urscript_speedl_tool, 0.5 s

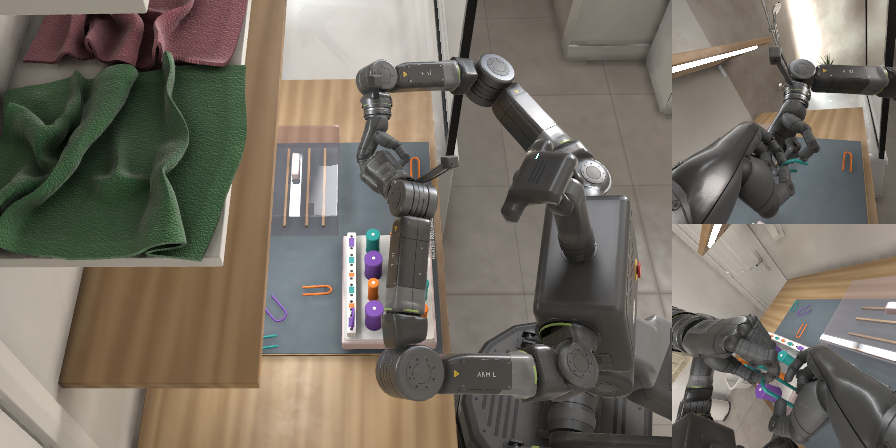R 84 1310 982, 61 34 -72, -79 34 -51, 15, tips 17 26 107, 18 66 108, 6 45 63, -10 43 56, -22 41 51. L 75 1291 971, 11 91 40, 60 26 -75, 0, tips 18 -37 106, 19 -53 108, 7 -44 63, -10 -41 57, -21 -41 52. Base. Camera 2328, -3 83 55, 100 3 0

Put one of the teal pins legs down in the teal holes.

speedl(in_tool([0.000, 0.000, 0.000, 0.00, 0.00, 0.00]), a=5) # right
rq_move(196) # right
set_thumb([-0.002, -0.008, 0.000]) # right
set_index([-0.002, 0.011, 0.000]) # right
set_middle([0.000, -0.002, 0.018]) # right
set_ring([0.000, -0.006, 0.016]) # right
set_little([0.000, -0.002, 0.013]) # right
speedl(in_tool([0.000, 0.000, 0.000, 0.00, 0.00, 0.00]), a=5) # left
rq_move(255) # left
set_thumb([0.000, 0.000, 0.000]) # left
set_index([0.000, 0.000, 0.000]) # left
set_middle([0.000, -0.002, -0.001]) # left
set_ring([-0.001, -0.005, -0.003]) # left
set_little([0.000, 0.000, 0.000]) # left
set_base([0.000, 0.000, 0.000])
